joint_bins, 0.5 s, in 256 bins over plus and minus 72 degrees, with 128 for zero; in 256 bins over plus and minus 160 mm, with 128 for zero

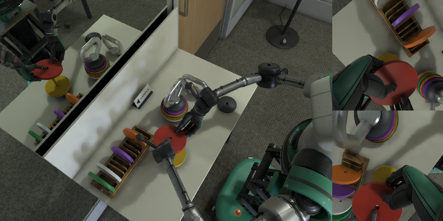R joints 69 13 -65 90 61 -77 172, 520 146 187, 30 86 -41, -3 -42 -91, 12, tips 16 36 122, 20 64 126, 4 61 125, -13 60 122, -27 58 109. L joints 106 67 -103 101 103 -67 123, 522 224 200, 14 -81 -56, -12 -58 81, 17, tips 20 -31 125, 23 -66 126, 3 -60 125, -12 -58 121, -27 -59 109. Torso joints 276. Base. Camera 264 560 1240, 29 -39 -87, -84 -55 -4

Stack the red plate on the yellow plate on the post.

129 120 126 119 122 117 128 0 127 127 128 128 129 128 128 128 128 128 128 128 128 128 128 118 129 128 113 143 134 105 47 126 128 128 126 128 128 129 128 128 128 127 128 128 126 128 128 128 128 128
